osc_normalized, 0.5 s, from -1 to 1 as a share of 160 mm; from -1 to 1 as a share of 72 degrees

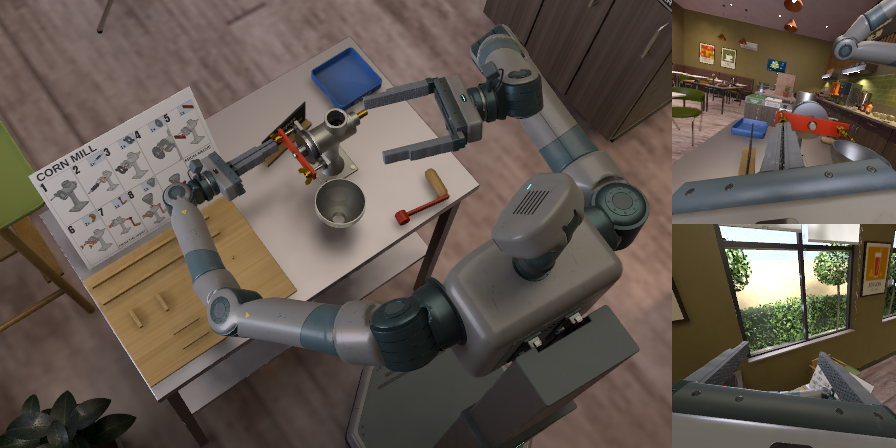R 374 130 680, 28 96 -9, 92 -29 -27, 128. L 699 190 166, 10 -99 0, -94 -10 33, 3. Camera -206 607 1920, 34 -23 -91, -50 -86 4

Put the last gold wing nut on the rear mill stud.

[0.000, -0.005, 0.000, 0.000, 0.000, 0.000, -1.00, 0.026, 0.020, 0.001, 0.033, -0.324, -0.003, 1.00]
